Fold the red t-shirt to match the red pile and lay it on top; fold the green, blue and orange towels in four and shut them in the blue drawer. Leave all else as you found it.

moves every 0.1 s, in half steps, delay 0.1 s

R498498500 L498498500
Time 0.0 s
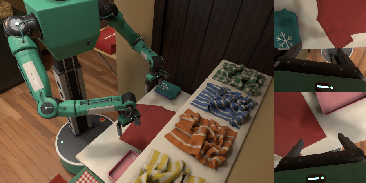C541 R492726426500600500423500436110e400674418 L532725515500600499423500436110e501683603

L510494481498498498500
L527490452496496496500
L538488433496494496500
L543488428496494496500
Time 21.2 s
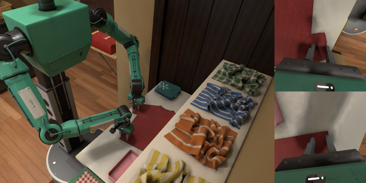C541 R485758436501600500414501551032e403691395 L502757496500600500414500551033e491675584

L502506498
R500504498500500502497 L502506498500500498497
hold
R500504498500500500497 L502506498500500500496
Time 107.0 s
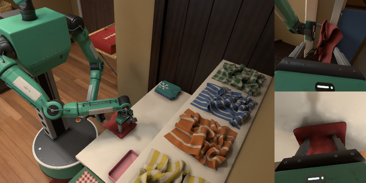C541 R485756453500600501438500421070e395693434 L456757476573465442528594478090e424726586

R509502491 L496500500498500496500
R509502491 L496498500498500496500
R507502491 L498498502498500496500
R505502490 L498498500498500498500
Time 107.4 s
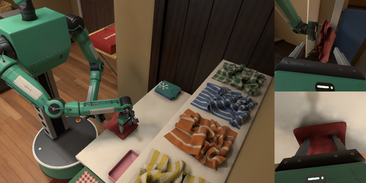C541 R488756451500600501438500421070e397691435 L456757476572461443530592476090e424727585

R507502491 L498498500498500498500
R507502491 L498498500498500498500
R507502491 L500498498498500498500
R507502491 L500496498498500498500
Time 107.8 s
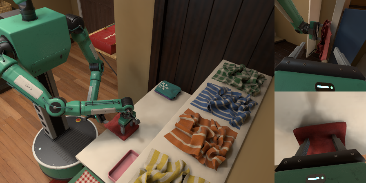C541 R489756450500600501438500421070e399690436 L456757476572460443532591475090e424727584

R507502491 L500496498498500498500
R503502492
hold
hold
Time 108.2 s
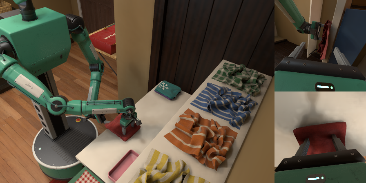C541 R491756448500600501438500421070e400688437 L456756476571458444533591474090e424727583

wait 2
L511492491502500500495
L522486482502500502490
L524484480502500502500
L520482482504500504500
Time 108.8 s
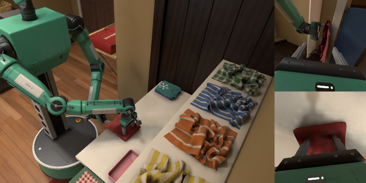C541 R491756448500600501438500421070e400688437 L459755473572459443532591475080e426727582

L513480487
R496502500 L507482493502500502500
R494502501 L502486496502500502500
R490502503
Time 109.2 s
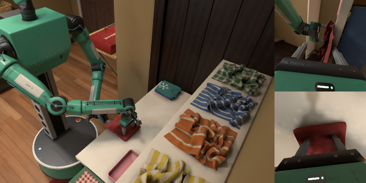C541 R491756449500600500438500421070e399689436 L463751471573462442529593477080e427726584

R487502507
R485502507
R485502507
R487502505
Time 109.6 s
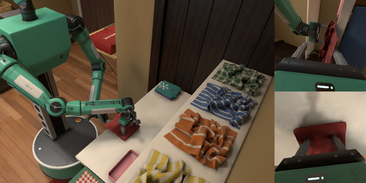C541 R489756450500600500438500421070e397691435 L463751471573463442529593477080e427726584

R487502507
R487502507
R487502507 L498496500
R485504507
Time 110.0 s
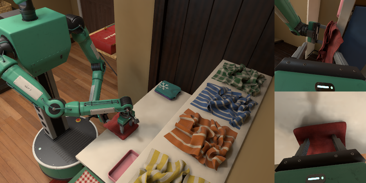C541 R487756452500600500438500421070e396692435 L462751471573463442529593477080e427726584

R485502507e495504493
R486502505e495502493
R487502505e494504497
R487502507
